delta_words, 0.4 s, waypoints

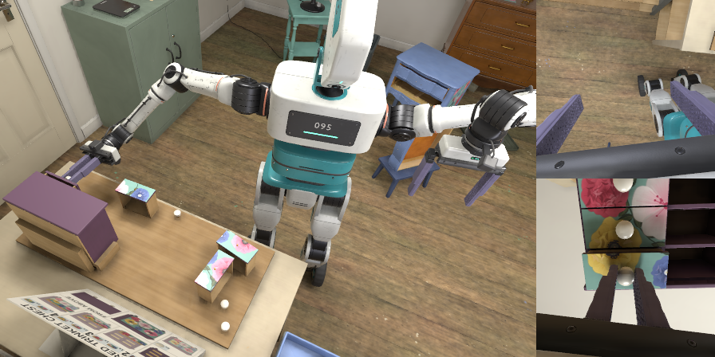R -569 919 746, -41 -2 -91, 90 -17 -40, 23. L 476 639 532, 0 100 0, -99 0 16, 128. Base. Camera 1106, 6 75 65, 100 -8 0

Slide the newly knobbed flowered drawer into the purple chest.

R left 10 near 23 tipaway 0 close 23 L right 0 B500500500
